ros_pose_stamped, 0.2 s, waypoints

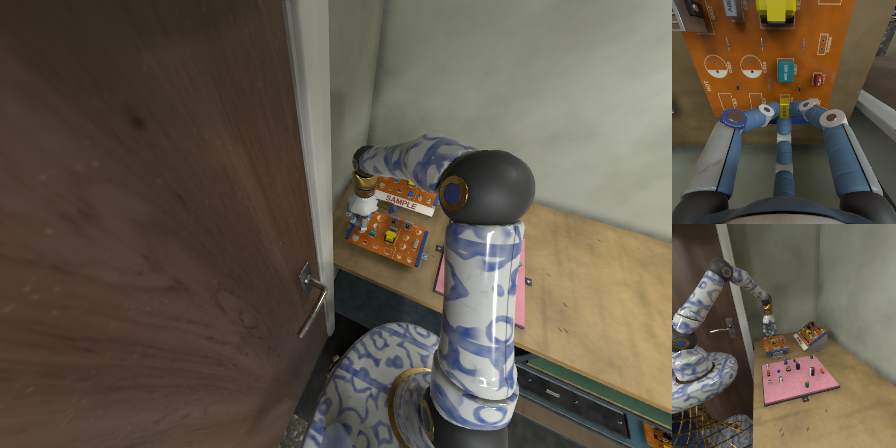R 448 305 57, -2 -2 -100, -87 49 1, 7, tips 0 -12 147, 11 7 147, -8 5 146. Base. Camera 6 183 678, 53 25 -81, 43 -90 0
pose: {position: {x: 0.4479, y: 0.3054, z: 0.0568}, orientation: {x: 0.504, y: -0.864, z: 0.005, w: 0.015}}
gripper: {position: 0.0070}
thumb: {thumb_x: 0.0000, thumb_y: -0.0122, thumb_z: 0.1469}
index: {index_x: 0.0113, index_y: 0.0067, index_z: 0.1470}
middle: {middle_x: -0.0078, middle_y: 0.0047, middle_z: 0.1464}
base: {forward: 0.0000, left: 0.0000, turn_left: 0.000}

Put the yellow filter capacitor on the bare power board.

pose: {position: {x: 0.4482, y: 0.3053, z: 0.0569}, orientation: {x: 0.498, y: -0.867, z: 0.004, w: 0.014}}
gripper: {position: 0.0000}
thumb: {thumb_x: 0.0000, thumb_y: -0.0035, thumb_z: 0.1429}
index: {index_x: 0.0023, index_y: -0.0023, index_z: 0.1410}
middle: {middle_x: -0.0008, middle_y: 0.0007, middle_z: 0.1424}
base: {forward: 0.0001, left: 0.0006, turn_left: 0.000}
